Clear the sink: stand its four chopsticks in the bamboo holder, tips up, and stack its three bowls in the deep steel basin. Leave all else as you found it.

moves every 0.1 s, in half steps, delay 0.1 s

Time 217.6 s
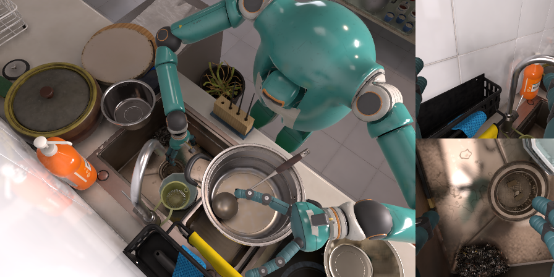C565 R484787364500600494431496428107t500437646i512561647m488561647e473705439 L527644267401506489489503599126t500575645i512426647m488426647e649679282

R500546513506498508500
R501540509
R502532507
R501520504
R502510501
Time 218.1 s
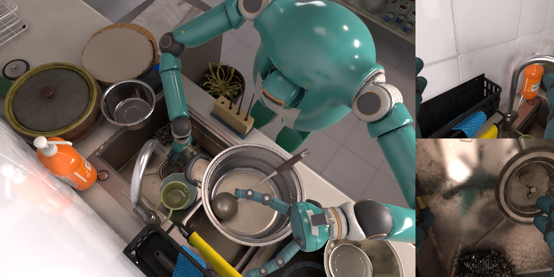C565 R484795366498600496431496428112t500435646i512564647m488564647e475710438 L527644267401506489490503599126t500575645i512426647m488426647e649679282

hold
R500502500
hold
hold
R504502501502498501500
R510506501502494501500
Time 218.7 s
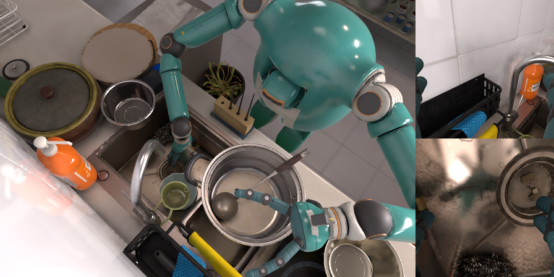C565 R484796367498600497431496427112t500435646i512564647m488564647e476710438 L527644267401506489490503599126t500575645i512426647m488426647e649679282

R516512503500492500500
R519516506500490500500
R515516507
R511514505
R506510506500498500500
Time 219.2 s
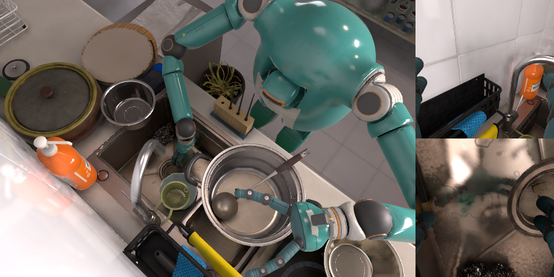C565 R488799368498600497436496423112t500435646i512564647m488564647e477712438 L527644267401506489490503599126t500575645i512426647m488426647e649679282

R503506503
R500502500500500500500
hold
R500500500
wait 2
R501502502
R501504502e499496498
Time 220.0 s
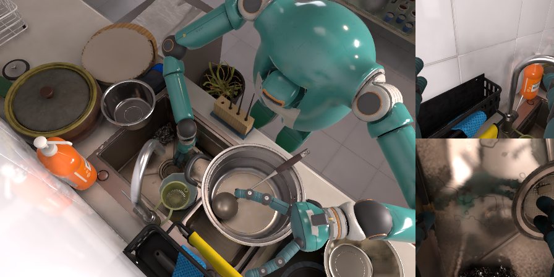C565 R489800368498600497436496423112t500435646i512564647m488564647e477713438 L527644267401506489490503599126t500575645i512426647m488426647e649679282

hold
hold
hold
hold
R500502500
R500504500
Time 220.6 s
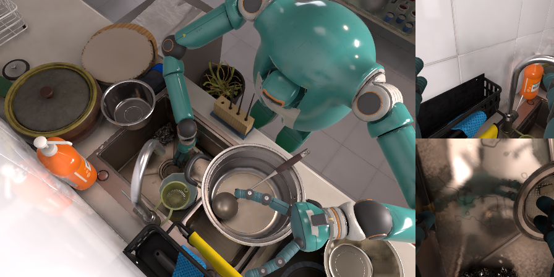C565 R489801369498600497436496423112t500435646i512564647m488564647e477712438 L527644267401506489490503599126t500575645i512426647m488426647e649679282

hold
R500504500
hold
R502504501
hold
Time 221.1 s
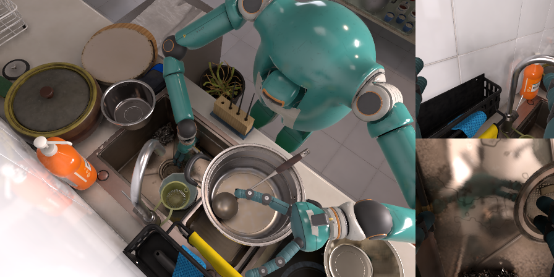C565 R489801369498600497436496423112t500435646i512564647m488564647e477713437 L527644267401506489490503599126t500575645i512426647m488426647e649679282

hold
hold
R500502500
R497502497t500501499
R494502494
R490502491
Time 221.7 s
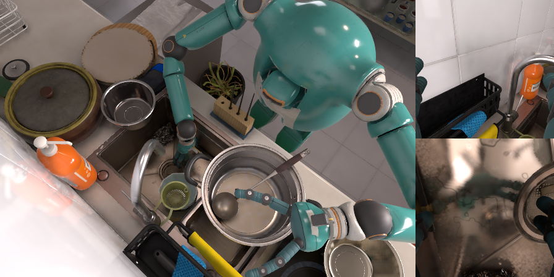C565 R488802368498600497436497423112t500434645i512564647m488564647e477713437 L527644267401506489490503599126t500575645i512426647m488426647e649679282

R488502490
R489502488
R489502488t500501501
R488500490t500500501
R492500493
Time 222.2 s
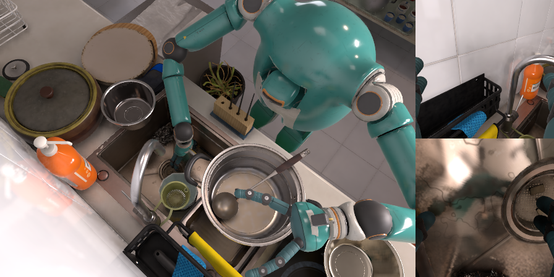C565 R485802365498600497436496423111t500435645i512564647m488564647e478713435 L527644267401506489490503599126t500575645i512426647m488426647e649679282

hold
hold
hold
R501492498502500501500t500496500i500504500m500504500
R501486496504500501500t500495500i500505500m500505500
R509488499507500504500t500493500i500507500m500507500
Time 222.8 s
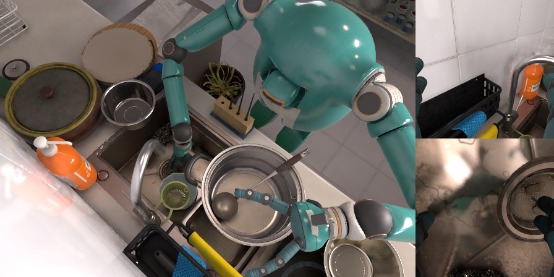C565 R485800364497600499436497423120t500431646i512568647m488568647e477712434 L527644267401506489490503599126t500575645i512426647m488426647e649679282

R515496505507500504500
R516500509505500504500
R511504512
R510504509
R504502507
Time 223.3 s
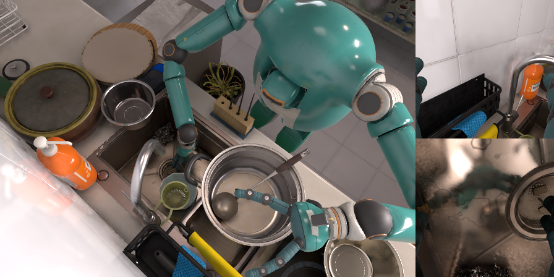C565 R488800367495600502436498423126t500427646i512572647m488572647e478713433 L527644267401506489490503599126t500575645i512426647m488426647e649679282

hold
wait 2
R504502501
R505504504
R505504504
hold
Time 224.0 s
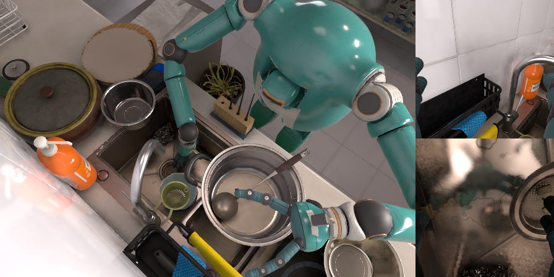C565 R489801367495600502436498423126t500429646i512572647m488572647e478713434 L527644267401506489490503599126t500575645i512426647m488426647e649679282

Rt500498499
hold
Rt500497499
R500504500t500496499
R500506500
Rt500496499
R499502502t500495498
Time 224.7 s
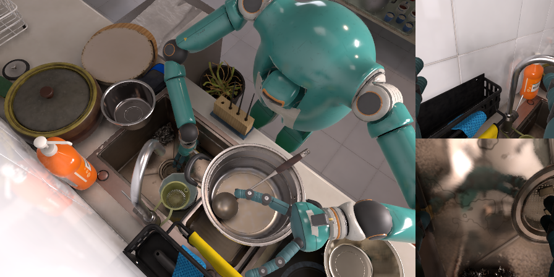C565 R489802367495600502436498423126t500429646i512572647m488572647e478713433 L527644267401506489490503599126t500575645i512426647m488426647e649679282

R499504502
hold
R501504502t500495498
R501504502
Rt500495498
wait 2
R499504504
R497506503
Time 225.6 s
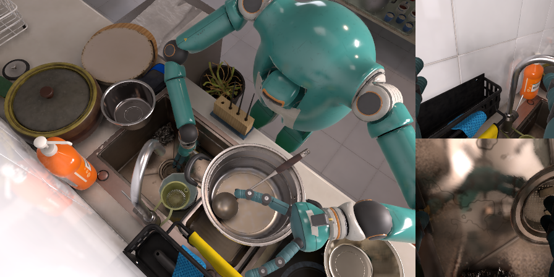C565 R489802367495600502436499423126t500428646i512572647m488572647e479713433 L527644267401506489490503599126t500575645i512426647m488426647e649679282

R493506504t500495498
R488504505
R483504509t500496498
R478504510
R474504509t500499499
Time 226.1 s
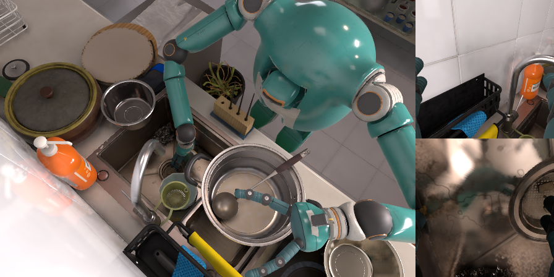C565 R486802368495600502436499423126t500424644i512572647m488572647e478713434 L527644267401506489490503599126t500575645i512426647m488426647e649679282

R472504508
R472502508t500503501
R471502506t500504502
R470504503t500505503
R470502503t500505503
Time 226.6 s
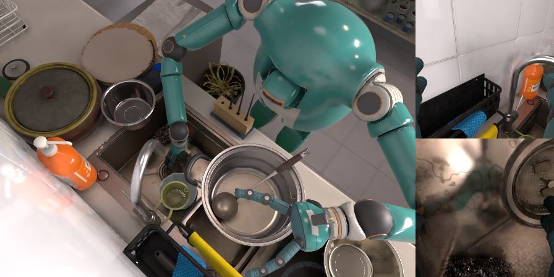C565 R479803370496600503436499423126t500422643i512572647m488572647e477712436 L527644267401506489490503599126t500575645i512426647m488426647e649679282

R476502503t500507503
R481504500t500507503
R488504498t500507503
Rt500508503
hold
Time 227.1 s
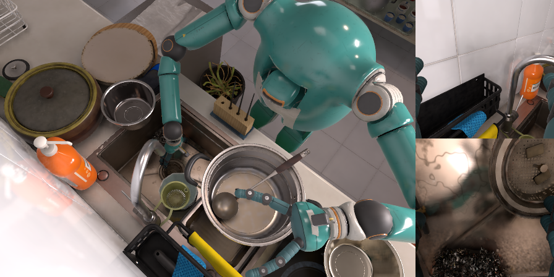C565 R475803370496600503436500423126t500425645i512572647m488572647e477711436 L527644267401506489490503599126t500575645i512426647m488426647e649679282

hold
R496506499t500508503
R495506496t500508502
R493506489
R490504484499500504500
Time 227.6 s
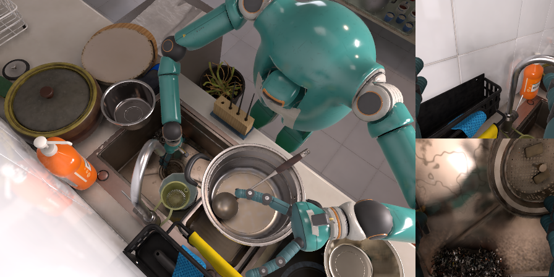C565 R474803369496600504436501423126t500425645i512572647m488572647e477711435 L527644267401506489490503599126t500575645i512426647m488426647e649679282

R486504479500500506500t500509503
R483504474500500508500
R483504474
R483502474500500506500t500500501
R484500472500500506500t500497499
